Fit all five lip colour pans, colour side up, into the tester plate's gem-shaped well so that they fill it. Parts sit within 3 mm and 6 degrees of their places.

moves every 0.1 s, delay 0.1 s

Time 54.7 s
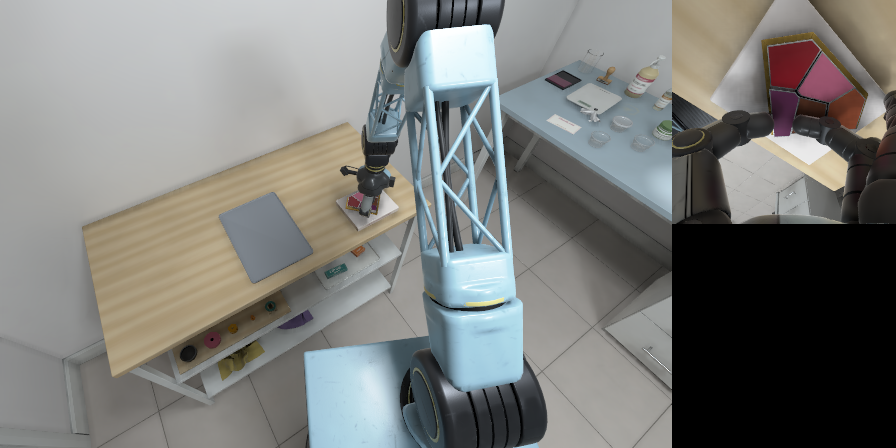C555 R526713419500600500533500594018t500477658i530611667m500519660r470611667e530545359

hold
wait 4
Rt500501499m500498499
Rt500499500m500499500
Rm500501500
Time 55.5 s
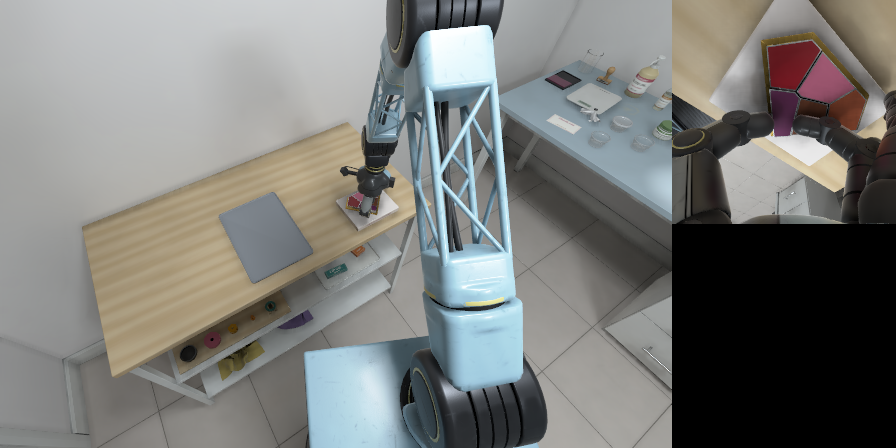C555 R526713419500600500533500594018t500477658i530611667m500519660r470611667e530545359

Rt500499500
Rt500497500i500504498m500504500r500504497
Rt500498500i500508494r500508494
Ri500509493r500510492
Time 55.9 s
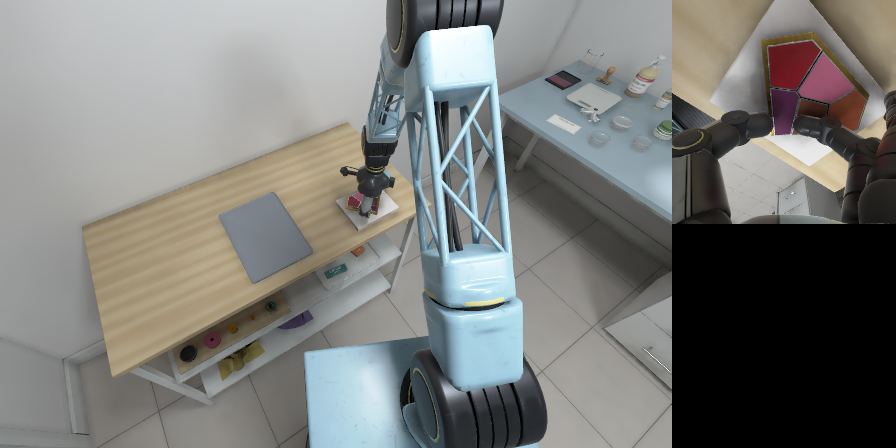C555 R526713419500600500533500594021t500476658i530613666m500520660r470612667e530545359

Rr500509493
Ri500507494
Ri500507494r500504497
Ri500505496
